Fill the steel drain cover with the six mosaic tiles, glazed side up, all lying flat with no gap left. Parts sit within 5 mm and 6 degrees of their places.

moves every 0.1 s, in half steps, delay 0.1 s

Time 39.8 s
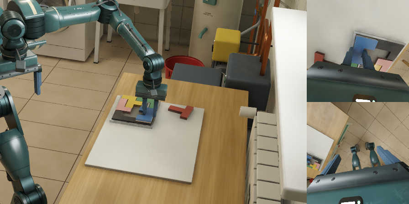C532 R420692554500600500420500440110e350649529 L516765656500600500402500517028e470683708

L500514500
L500510500
L501506499
hold
L501502499
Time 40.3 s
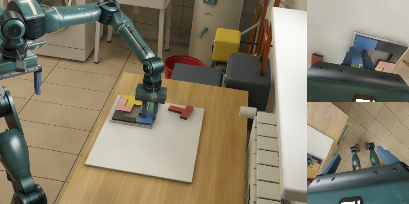C532 R420692554500600500420500440110e350649529 L516768656500600500402500517028e470683707

hold
hold
hold
L500500500500500500510
L500500500500500500505
hold
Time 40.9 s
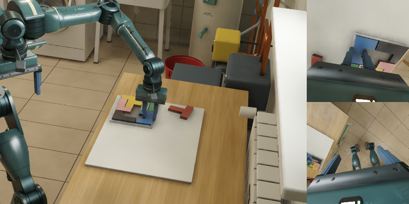C532 R420692554500600500420500440110e350649529 L517769656500600500402500517031e471683706

hold
hold
hold
hold
hold
L501490501
